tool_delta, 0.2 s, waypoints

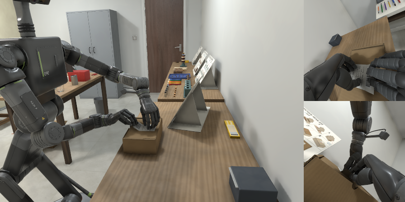R -104 438 977, 83 46 -31, 46 -88 -6, 0, tips 16 39 125, 22 50 125, 4 50 124, -13 50 122, -27 49 110. L -43 444 960, -2 100 -3, -43 2 90, 32, tips 16 -22 124, 21 -70 125, 4 -68 124, -13 -70 122, -27 -71 109. Base. Camera 535, -1 31 95, 100 4 0

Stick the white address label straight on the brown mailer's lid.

R500501495500500501500t499499499i500502500m500503500r500501499l500503500 L500503516500501500489t500489498i500504499m500501500r500500500l500500500 B500500500
